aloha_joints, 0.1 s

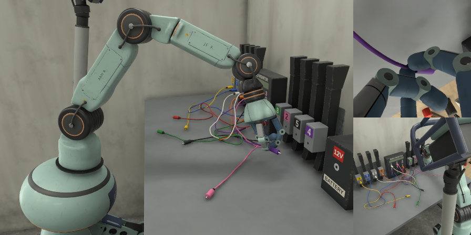R joints 18 21 86 -18 46 55, 541 -243 70, 19 -35 -92, 44 -80 39, 14, tips 0 28 102, 8 -1 134, -8 -2 134. Torso joints 140. Base. Camera 202 -946 447, 9 94 -33, 99 -12 -6
[0.310, 0.367, 1.509, -0.309, 0.803, 0.959, 0.10, 0.000, 0.028, 0.102, 0.008, -0.001, 0.134, -0.008, -0.002, 0.134, 0.140, 0.000, 0.000, 0.000]

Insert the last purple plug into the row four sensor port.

[0.424, 0.371, 1.421, -0.151, 0.870, 0.658, 0.12, 0.000, 0.028, 0.102, -0.009, -0.003, 0.122, 0.011, -0.003, 0.121, 0.140, 0.000, 0.000, 0.000]
